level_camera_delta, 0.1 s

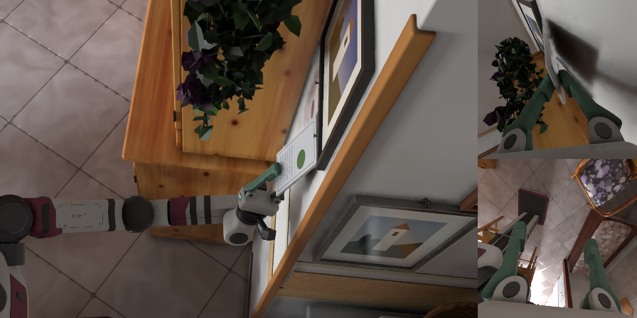R -175 1281 -67, 0 100 0, 6 0 -100, 100. L 180 1190 511, 37 -87 32, 93 36 -7, 6. Camera 1704, 7 91 41, 100 -8 0

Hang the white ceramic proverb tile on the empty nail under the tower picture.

R500500500 L500500500500500500516
